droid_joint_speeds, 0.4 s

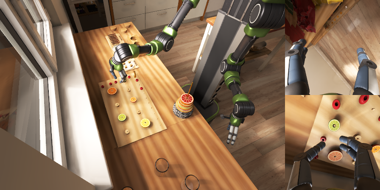R joints -11 40 72 -37 -97 -112, 710 -155 901, 3 5 -100, -41 91 4, 36, tips 0 -27 145, 12 26 147, -12 26 146. L joints 48 -14 115 -10 -111 -15, 289 477 717, 31 34 -89, -76 -47 -45, 126, tips 0 75 145, 12 -74 147, -12 -74 147. Torso joints 555. Base. Camera 959 524 1640, -33 -52 -79, -84 54 0

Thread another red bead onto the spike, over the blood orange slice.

[0.05, 0.09, -0.19, -0.04, 0.00, 0.13, 0.71, 0.000, 0.000, 0.000, 0.000, 0.000, 0.000, 0.000, 0.000, 0.000, 0.00, 0.00, 0.00, 0.00, 0.00, 0.00, 0.00, 0.000, 0.000, 0.000, 0.000, 0.000, 0.000, 0.000, 0.000, 0.000, 0.000, 0.000, 0.000, 0.000]
